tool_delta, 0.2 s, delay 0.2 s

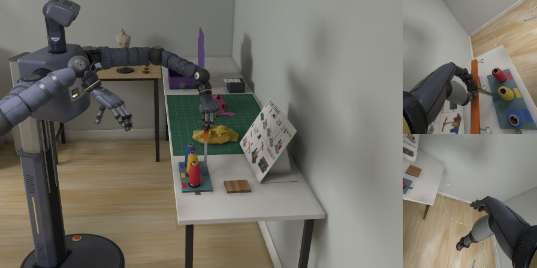R -286 654 1473, 0 100 0, 96 0 -26, 96, tips 15 -12 123, 21 106 124, 4 106 125, -13 107 122, -28 104 102. L 42 853 1923, 0 100 1, -36 -1 93, 19, tips 15 -30 124, 24 -63 125, 6 -65 125, -10 -42 56, -22 -42 51. Base. Camera 1903, 1 42 91, 100 -2 0

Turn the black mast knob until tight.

R499500500 L501499500501500545485t502471489i498513496m499515494r500501501l500500500 B500500500
